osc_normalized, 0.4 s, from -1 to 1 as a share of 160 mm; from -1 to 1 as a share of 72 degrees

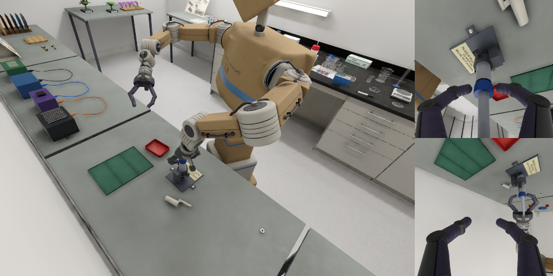R 503 -42 279, 26 83 -50, -95 30 0, 46, tips 0 -32 146, 0 31 146. L 381 197 128, 2 -37 -93, 100 7 0, 39, tips 0 28 130, 0 -28 130. Base. Camera 540 752 808, -31 -66 -68, -93 35 9

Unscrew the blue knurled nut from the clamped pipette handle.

[0.001, -0.003, -0.001, 0.000, 0.000, 0.000, 0.27, 0.000, 0.000, 0.000, 0.000, 0.000, 0.000, -0.016, 0.012, 0.001, 0.000, 0.000, -0.713, 0.37, 0.000, 0.000, 0.000, 0.000, 0.000, 0.000, 0.000, 0.000, 0.000]
